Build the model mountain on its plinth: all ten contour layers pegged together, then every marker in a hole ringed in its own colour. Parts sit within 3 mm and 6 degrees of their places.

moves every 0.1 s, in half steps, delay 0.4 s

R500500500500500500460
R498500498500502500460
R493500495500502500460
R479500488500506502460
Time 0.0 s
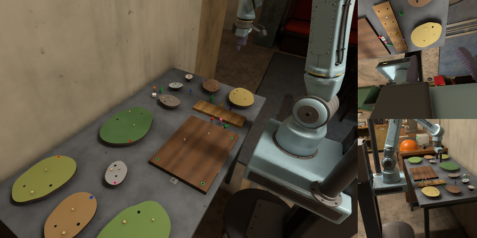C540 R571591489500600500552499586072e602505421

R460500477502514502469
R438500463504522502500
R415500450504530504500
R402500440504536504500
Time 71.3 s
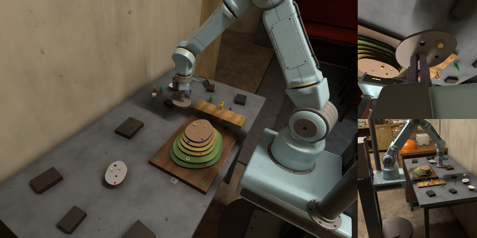C540 R511632439500600500499500600005e564522422

R530504431498544498500
R517508456500528498500
R506512481500512500500
R503512492
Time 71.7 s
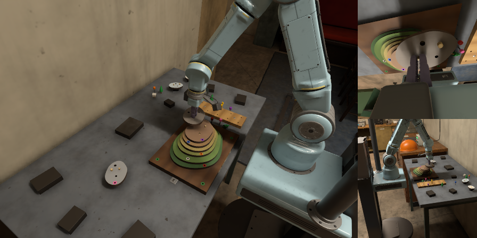C540 R521632413499600500552500585005e566514403

R500508500
hold
R500500500500500500500
hold
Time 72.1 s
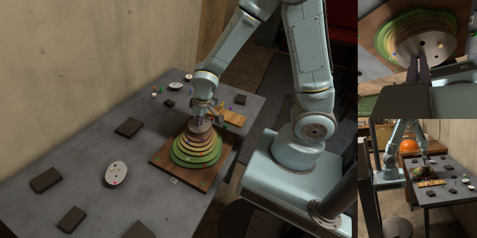C540 R525634404499600500567500575005e566512396

hold
R500502500
R500504500
R502504500500502498500
R502504500
R500506500500500500500
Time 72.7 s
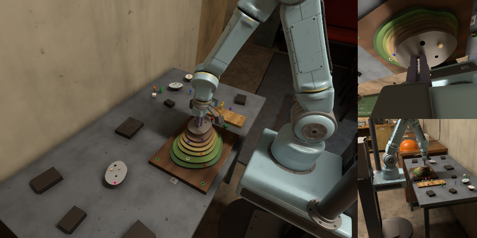C540 R525635405499600500567500575005e565513396

R500506500
R500508500
R500508500
R500508500
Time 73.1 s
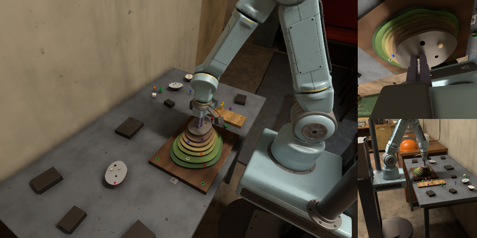C540 R525636405500600500567500574005e564513396

R502506500
R500504500
R500504500
hold
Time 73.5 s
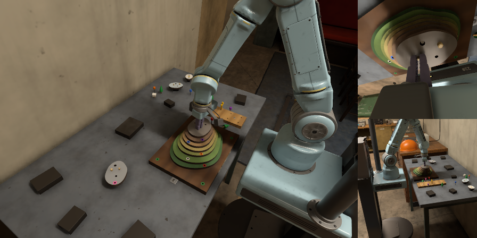C540 R525638405500600500567500574005e563514397

hold
R500502498500500500510
R498500498500500500508
hold
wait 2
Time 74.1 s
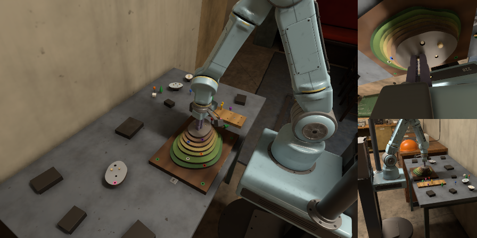C540 R525638405500600500567500574005e562514397

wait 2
R500492500
R498482498500500500503
R494474495500498500500
R487474490500496500500
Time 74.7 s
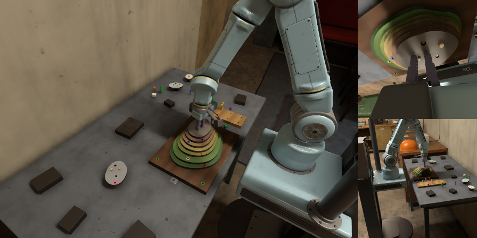C540 R525639404500600500567500574014e562514396

R470486482500494500500
R449496472500490500500
R426500459500486500500
R411500449500482500500
